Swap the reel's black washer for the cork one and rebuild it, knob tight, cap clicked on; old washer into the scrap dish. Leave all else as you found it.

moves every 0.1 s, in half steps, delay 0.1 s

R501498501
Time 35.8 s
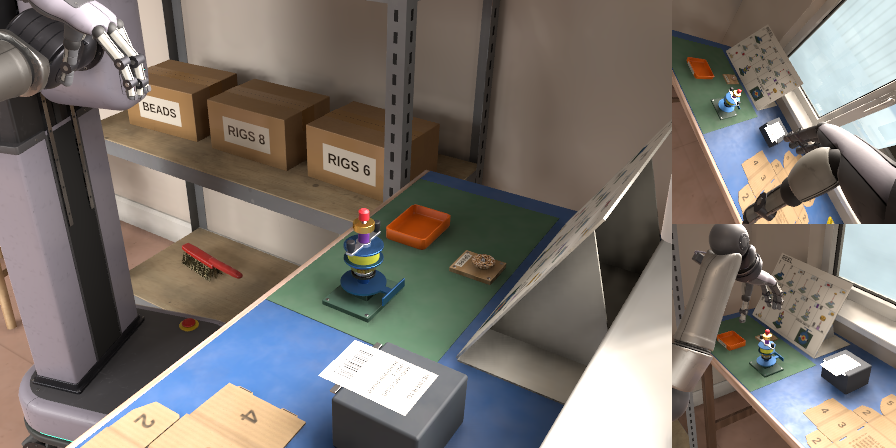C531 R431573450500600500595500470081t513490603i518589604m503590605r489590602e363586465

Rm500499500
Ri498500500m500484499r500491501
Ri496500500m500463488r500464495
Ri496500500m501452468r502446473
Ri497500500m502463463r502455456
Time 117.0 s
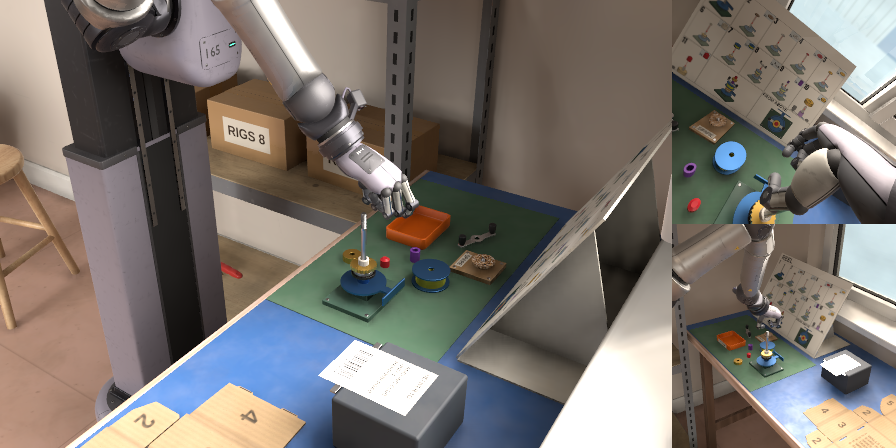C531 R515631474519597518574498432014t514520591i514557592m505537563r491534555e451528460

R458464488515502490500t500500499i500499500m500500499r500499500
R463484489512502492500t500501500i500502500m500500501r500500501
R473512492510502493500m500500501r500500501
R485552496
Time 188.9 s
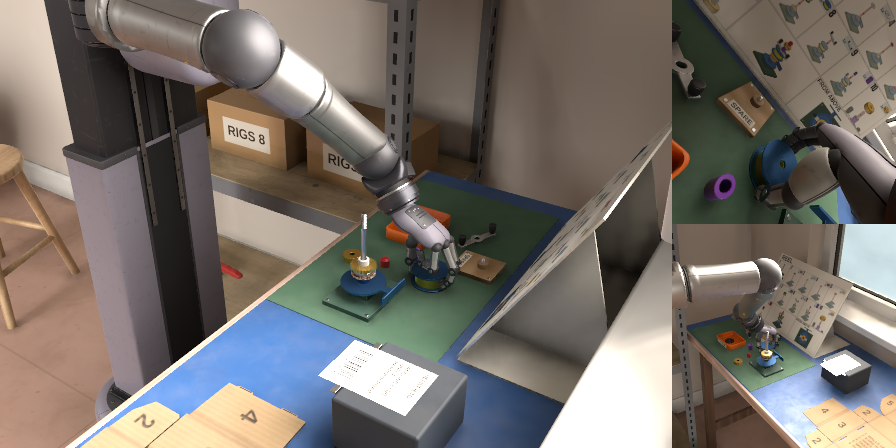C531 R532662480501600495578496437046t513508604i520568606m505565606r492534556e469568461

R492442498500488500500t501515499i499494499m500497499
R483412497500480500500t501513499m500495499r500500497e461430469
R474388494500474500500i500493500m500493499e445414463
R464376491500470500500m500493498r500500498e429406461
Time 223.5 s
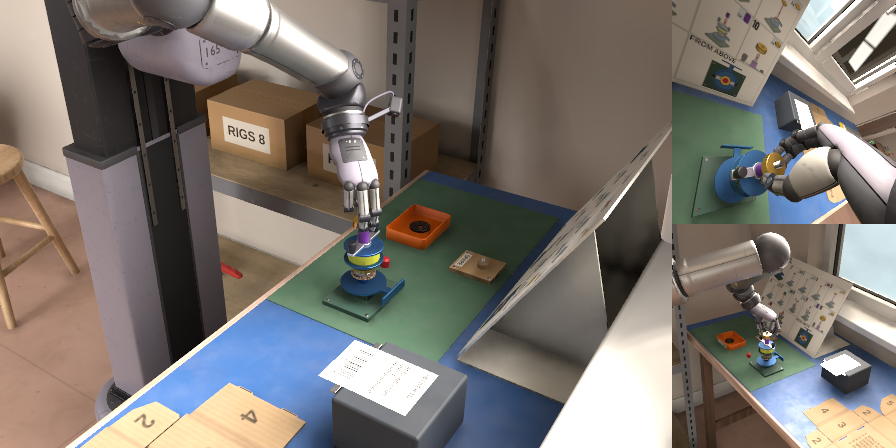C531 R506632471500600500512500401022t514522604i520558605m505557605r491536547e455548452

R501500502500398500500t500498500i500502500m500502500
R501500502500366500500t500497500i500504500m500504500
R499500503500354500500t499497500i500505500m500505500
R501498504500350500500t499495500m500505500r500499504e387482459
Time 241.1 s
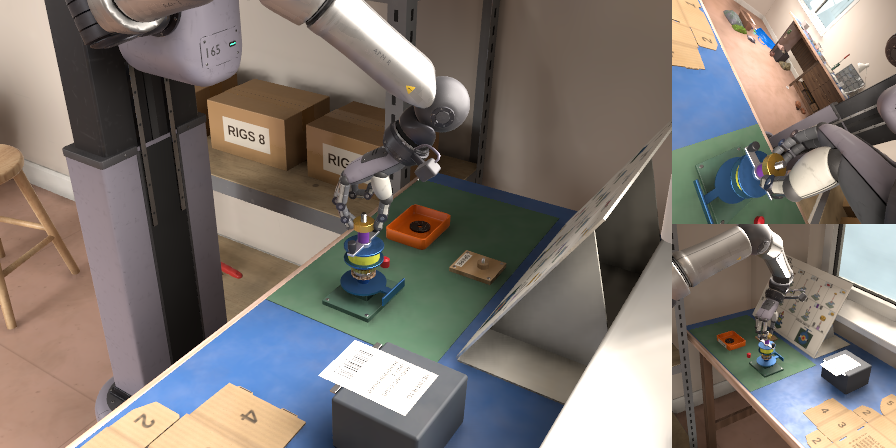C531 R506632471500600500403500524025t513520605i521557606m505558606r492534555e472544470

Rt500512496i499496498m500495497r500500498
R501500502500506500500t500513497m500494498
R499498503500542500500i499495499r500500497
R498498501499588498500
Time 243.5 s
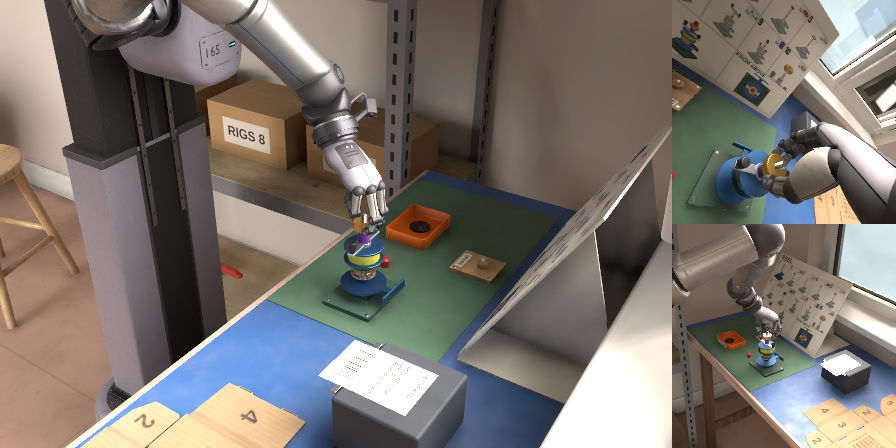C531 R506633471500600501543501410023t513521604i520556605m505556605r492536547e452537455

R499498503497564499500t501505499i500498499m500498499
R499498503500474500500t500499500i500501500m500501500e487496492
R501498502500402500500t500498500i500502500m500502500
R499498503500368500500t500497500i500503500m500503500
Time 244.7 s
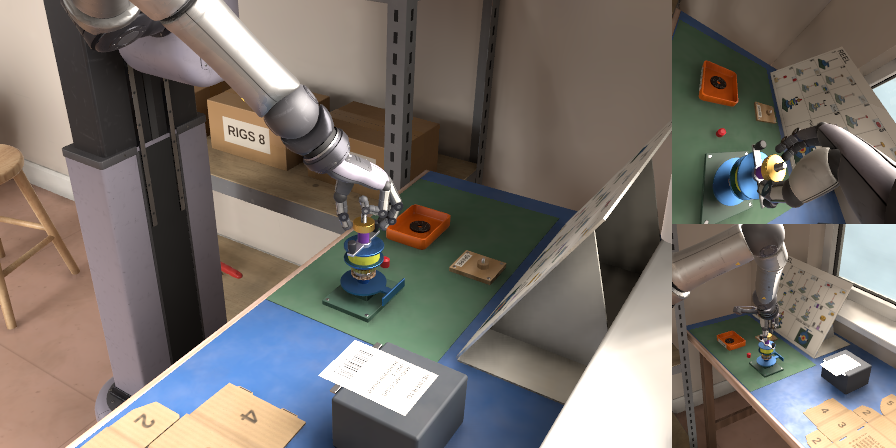C531 R507633471501600499597499523037t513514605i520564605m505563605r492534554e438533451

R494500502499352503500e557516516
R494500502499352503500
R494500502501352502500
R497498502501352502500
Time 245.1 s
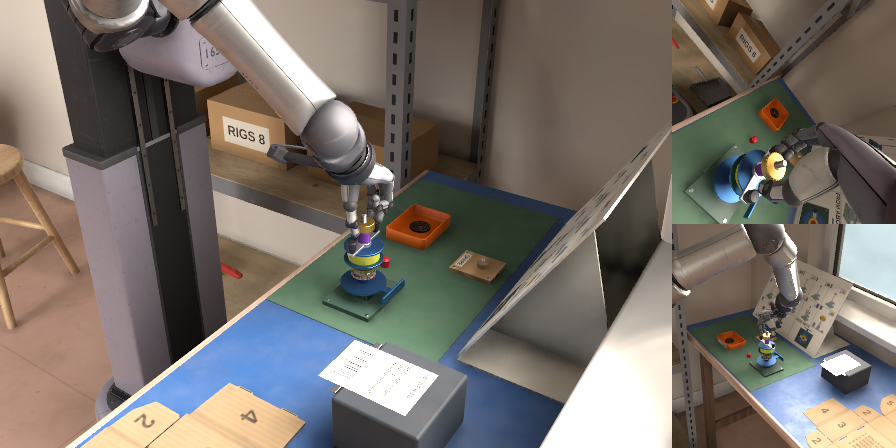C531 R507633471501600499548501588037t513515605i520564605m505564605r492534555e446534453

R497498502499352503500
R498498504499352503500e588540546
R498498504499352503500
R499498503499352503500t500504500i500497500m500497500
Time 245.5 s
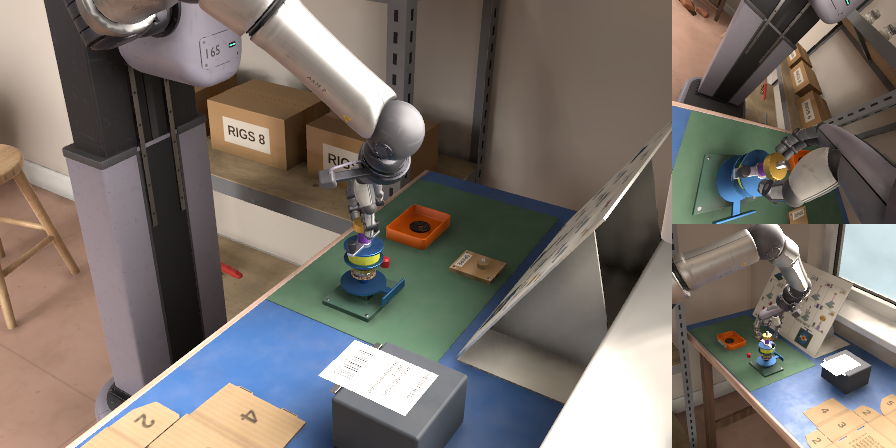C531 R506633471501600499467501594037t513515605i520564605m505564605r492534555e459542457

R499496503499352503500t500505500i500495500m500495500
R499496503499358503500t500505500
R499496503499394503500t500505500i500495500m500495500
R499498503t500504500i500496500m500495500
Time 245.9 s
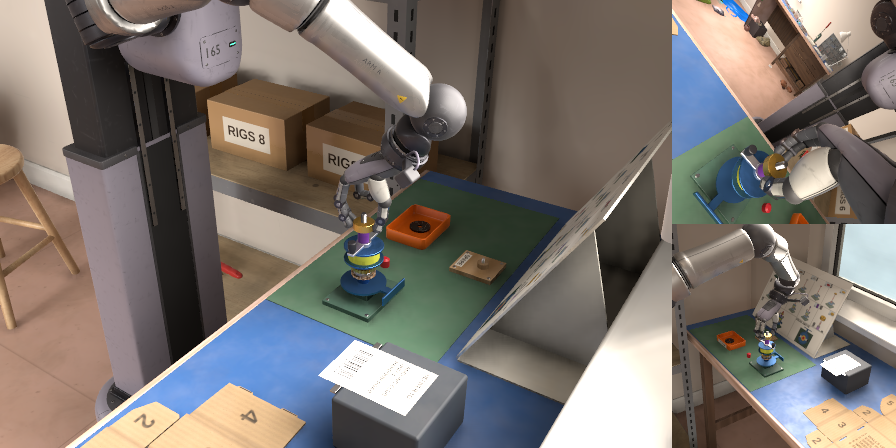C531 R506633471501600500409501540028t513519605i520559605m505560605r492534555e470545467

Rt499499500i500496500m500495500
R499498503500492500500t499503499i500499500m500499500
Rt499510498i500497499m500498499r500500499
Rt500517495i499494498m500495497r500500497
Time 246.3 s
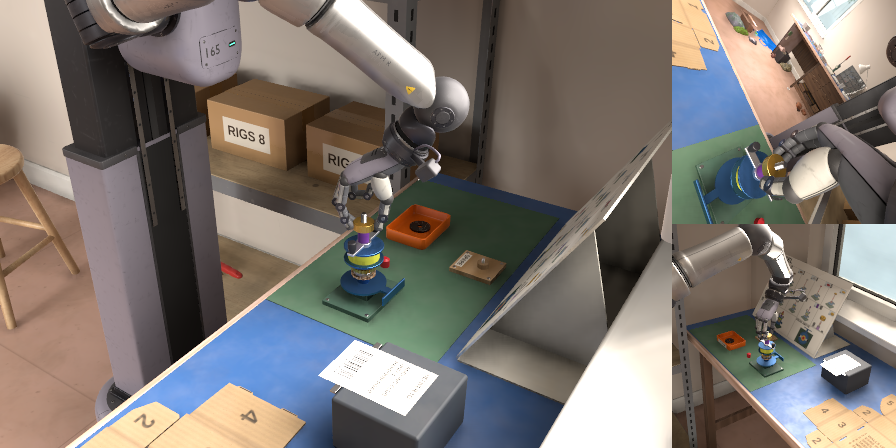C531 R506633471500600500403500524026t513519605i520558606m505557606r492534555e472544470

Rt500517495i499493498m500494497
R498500501500520500500t501520493i499490497m500491496
R497498502500560500500t501521493i499489497m500490496r500500498
R497498502500600500500t501522493i499489497m499489496r500500498
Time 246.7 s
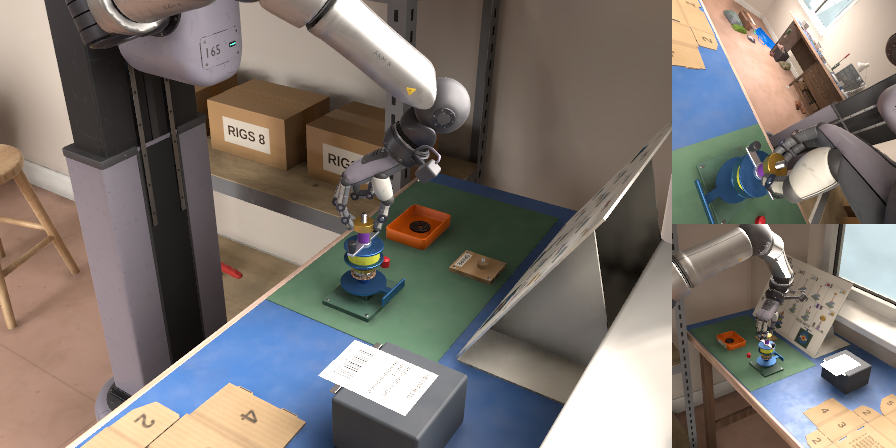C531 R506633471500600500404500529023t513522604i520557605m506558605r492534552e472544470

R497498502500624500500r500500498
R499498503500634500500
R499498503500638500500r500500498
R501498504500638500500
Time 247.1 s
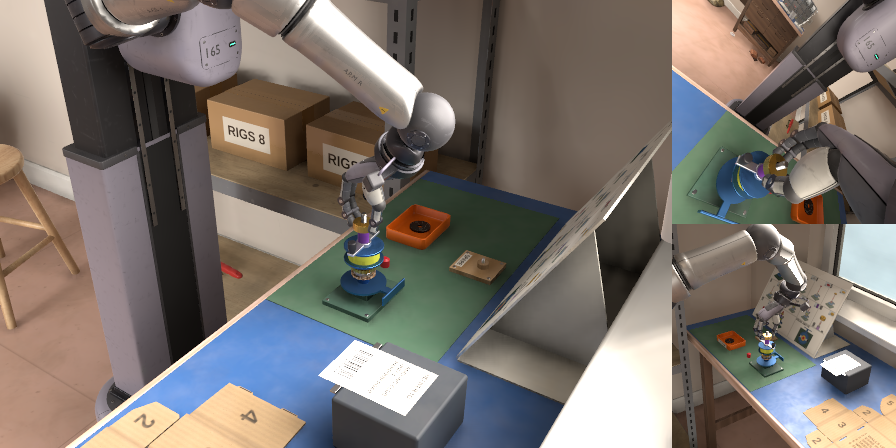C531 R506633471500600499443501582022t512522604i520556605m505557605r492534550e466544462

R499498503502638499500e425462459
R501498502502638499500r500501499
R501498502502638499500
R502498503500638500500
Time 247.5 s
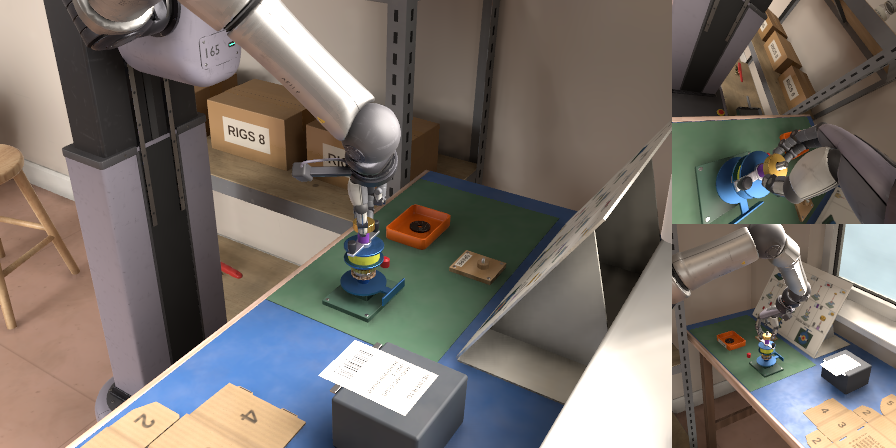C531 R506633471500600500517500598022t512522604i520556605m505557605r492534548e454539455

R501498502500638500500t503522492r500501499
R501498502500638500500
R503498501499638498500
R503498501499638498500
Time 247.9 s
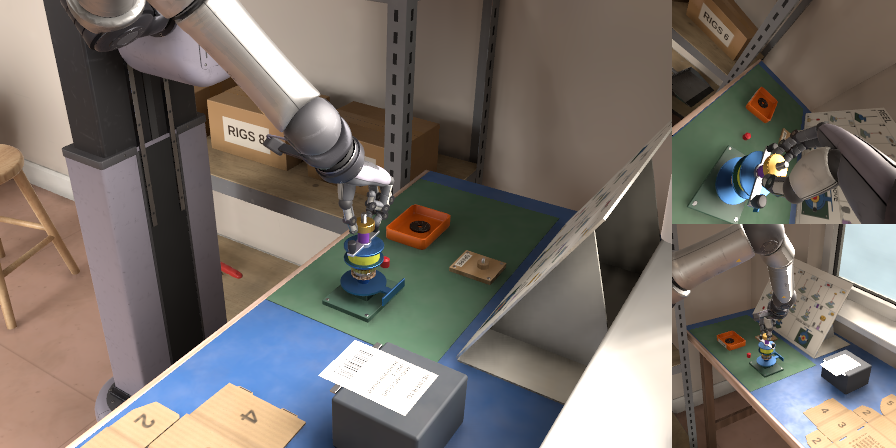C531 R506633471500600500582500558022t513521604i520556605m505557604r492535548e443533452

R500498500500638500500e474518479
R500498500500638500500
R500498500498636501500
R500498500498636501500
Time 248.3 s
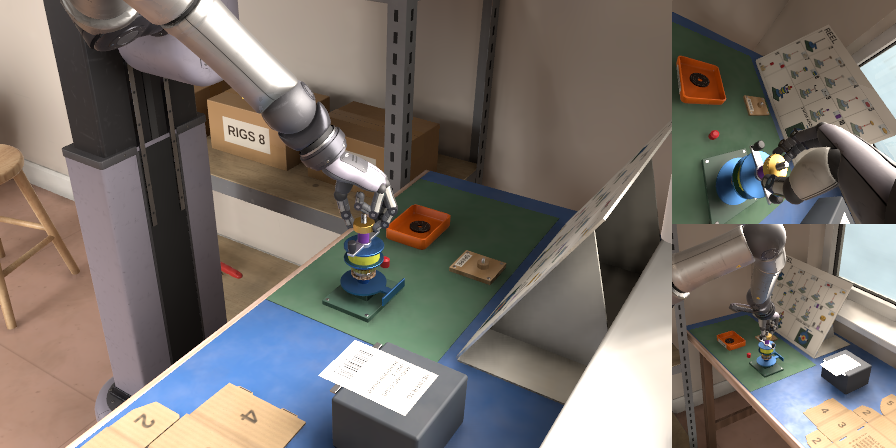C531 R506633471500600501599500483022t513521604i520556605m505557605r492535547e438534450

R500498500497638499500
R500498500497638499500e586524533
R500498500497638499500
R498498501497598499500t502513497i499495499m500495499
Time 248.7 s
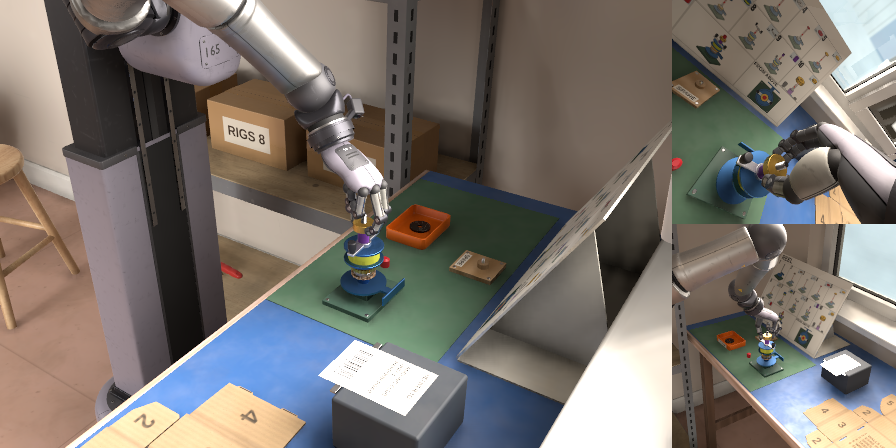C531 R506633471500600501559501419022t513521604i520556605m505557605r492535547e449537453

R498498501497518499500t500501500i500499500m500499500
R498498501498440501500t500499500i500501500m500501500
R498498501500390500500t500498500i500503500m500502500
R498500501500370500500t500497500i500504500m500504500e411486459
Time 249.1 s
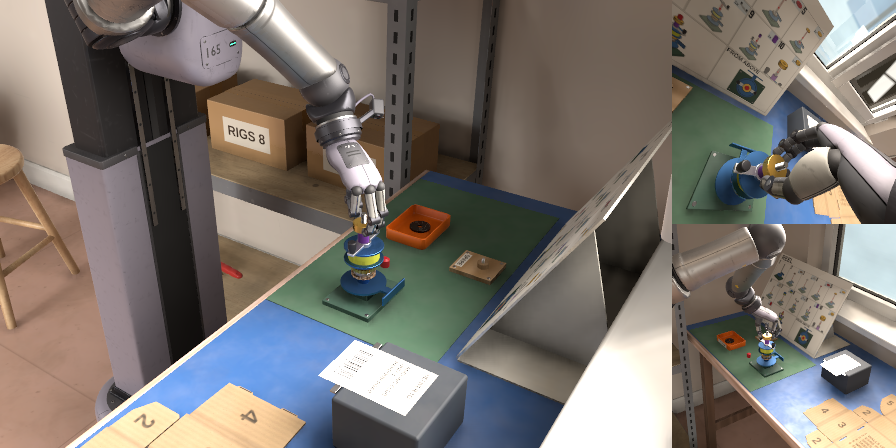C531 R506633471500600500552500414026t513519605i520557605m505557605r492535547e453539455

R497500502500362500500t499495500i500506500m500506500r500499502
R498500504500360500500t499495500r500499504
R498498504499360498500t499497500r500498505
R498498504499360498500t500499500r500499505
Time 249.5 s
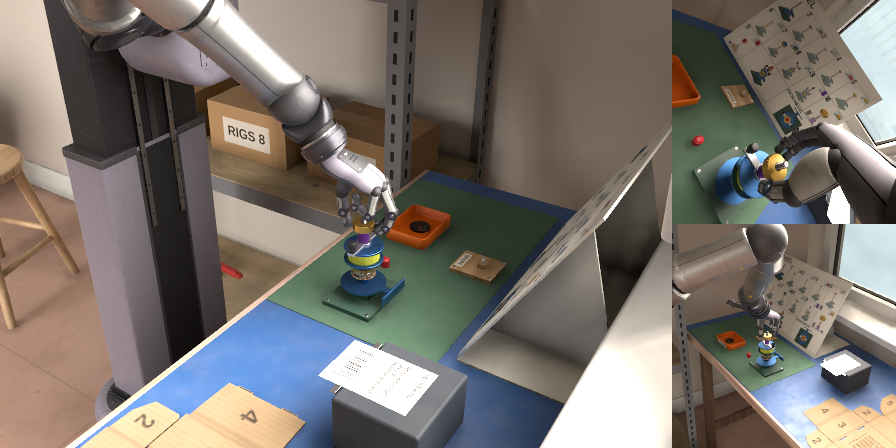C531 R506633471500600500596500474036t513514605i520563605m505563605r492534550e440536450

R497498502500360500500t500501500i500501500m501501500r500500504
R497498502498360501500t500501500
R496498501499362503500r500500502e548500520
R496498501499362503500t500505500i500495500m500495500
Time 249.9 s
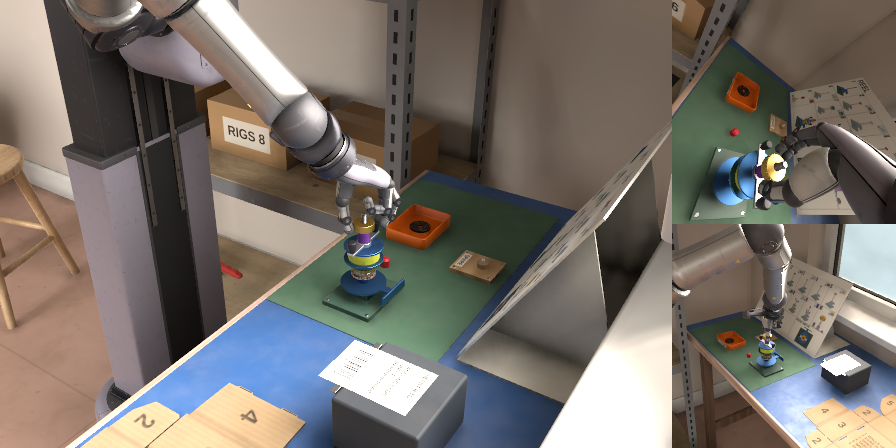C531 R507633471501600499587500550037t513514605i520564605m505564605r492534555e440532452

R497498502501362502500t500505500
R497498502501382502500t500505500
R497498502501424502500t500505500i500495500m500495500
R497498502501462502500t500504500i500498500m500496500
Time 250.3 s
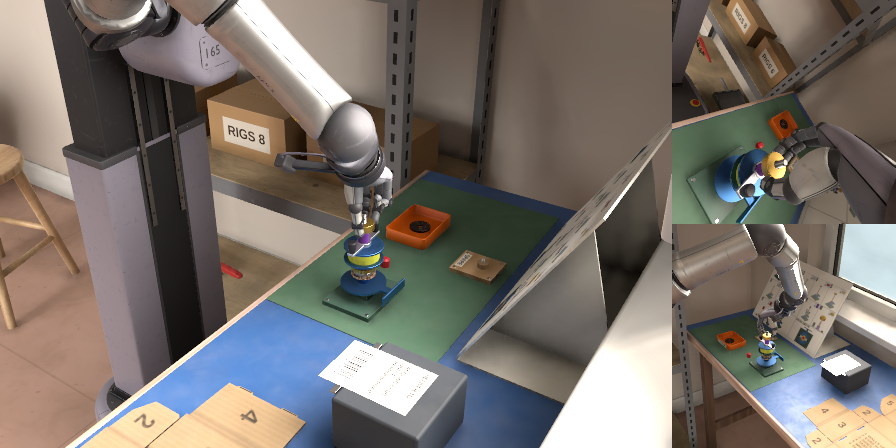C531 R506633471501600499532500595028t513519605i520559605m505559605r492534556e449536454

R498498504t500505500i499500500m500495500
Rt500507498i499497499m500498499r500500499
Rt501513496i499492498m500494497r500500498
R498498504500502500500t501516495i499491498m500493497r500500497
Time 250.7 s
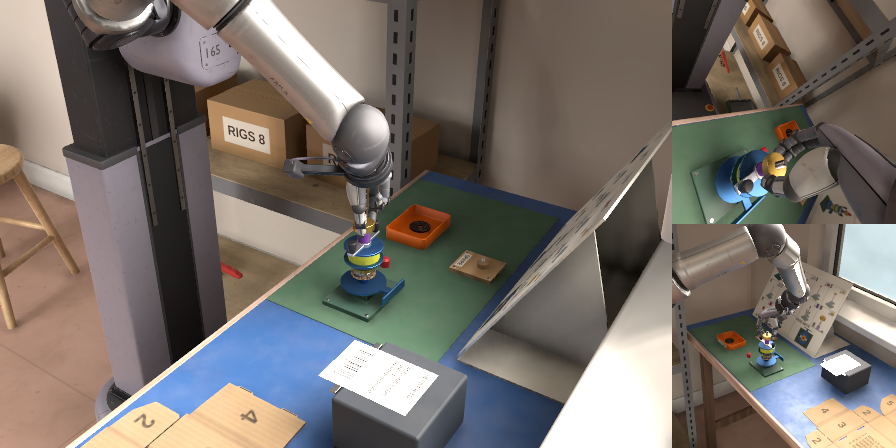C531 R506633471501600500522500598024t513521605i520558605m505558605r492534555e451538454

R498498504500516500500i499491498m500492497
R498498504500532500500r500500498e486484500
R499498503500546500500t501516495r500500498
R499498503500552500500t502518495r500500498
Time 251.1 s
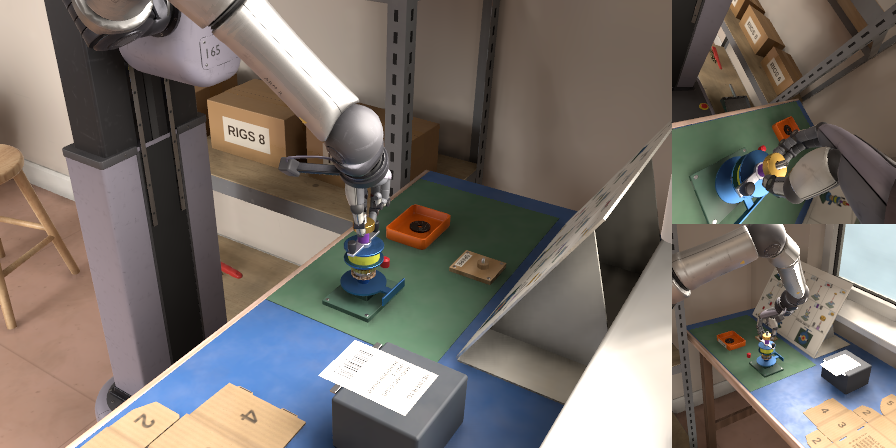C531 R506633471500600500532500595023t512522604i520557605m505557605r492534552e450537454

R499498503500554500500t503518495m500492497r500500498
R499498503500554500500i499492498r500500498
R499498503500546500500t504519494m499491497r500500498
R499498503500534500500i498491498r500501498
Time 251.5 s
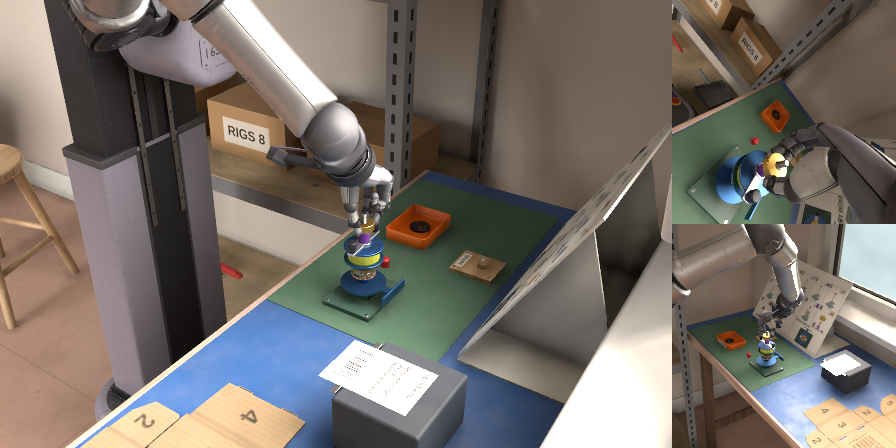C531 R506633471500600500558500581022t511522604i521557605m506557605r492534550e446534453

R499498503498524501500t505520494
R499498503498520501500
R499498503500518500500i499490497r500501499
R499498503500520500500t504521493i499490497m500491497
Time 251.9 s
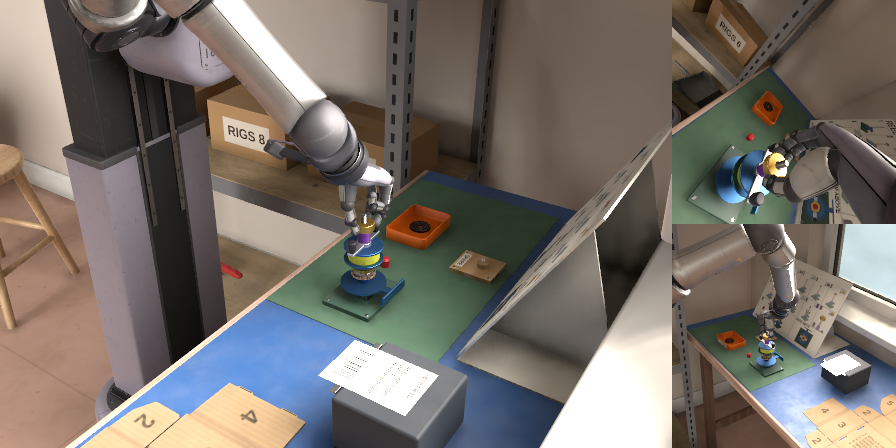C531 R506633471500600500570500572022t512522604i520557605m504557605r492535548e444533453

R499498503500528500500
R499498503500538500500t504522493i498490497m500490497r499501499
R499498503500538500500
R499498503500532500500
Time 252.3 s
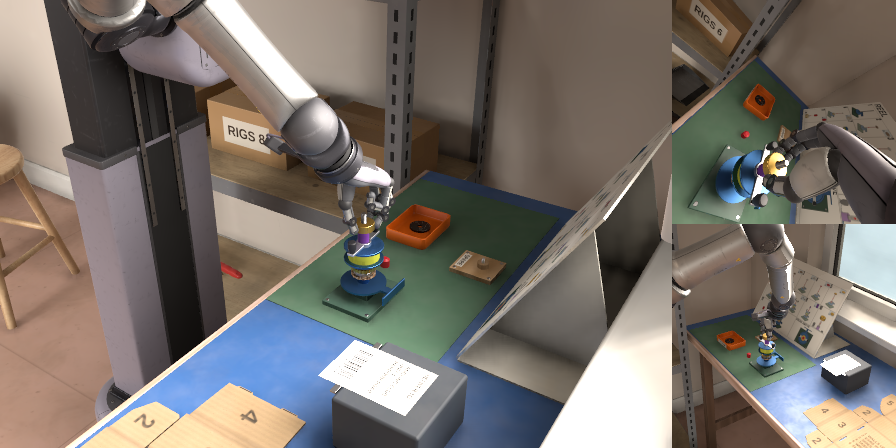C531 R506633471500600500581500559022t512522604i520557605m504557605r491536547e442532453

R499498503500524500500
R499498503500520500500
R499498503500518500500
R499498503500518500500
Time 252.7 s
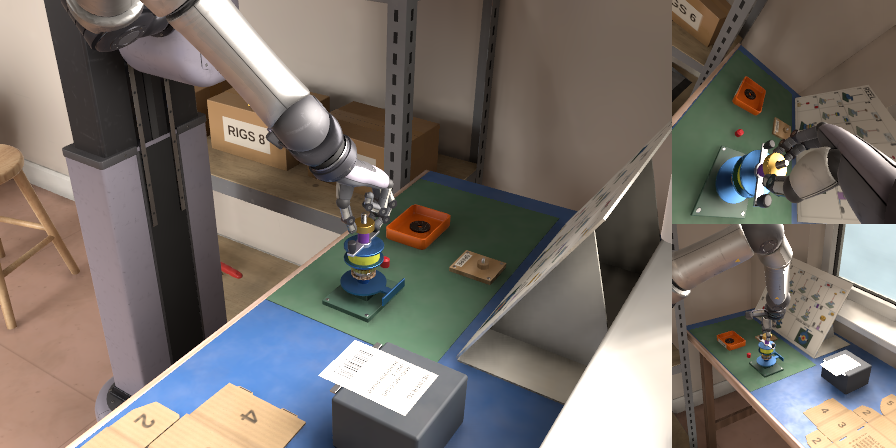C531 R506633471500600500588500547022t512522604i520557605m504557605r491536547e440532452

R499498503500518500500
R499498503498518501500
R499498503497518499500
R499498503499518498500
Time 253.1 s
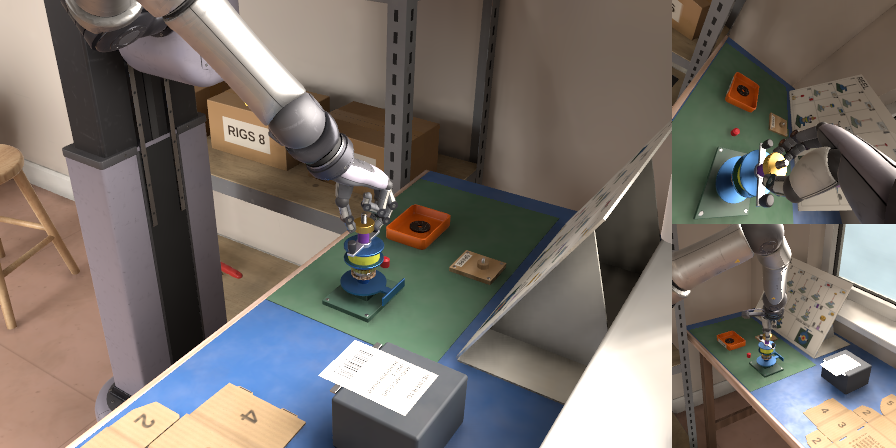C531 R506633471500600500593500538022t512522604i520557605m504557605r491536547e439532452

R501498502500520500500
R501498502500520500500
R502498503500528500500
R501498504500540500500
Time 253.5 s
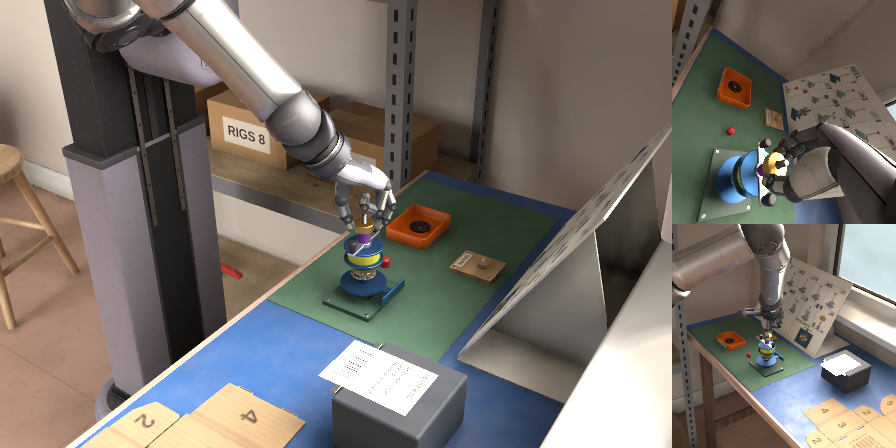C531 R506633471500600500596500527022t513522604i520557605m504557605r491536547e438532451

R501498504500548500500
R499498503500554500500e491516487
R501498502500554500500
R501498502500554500500
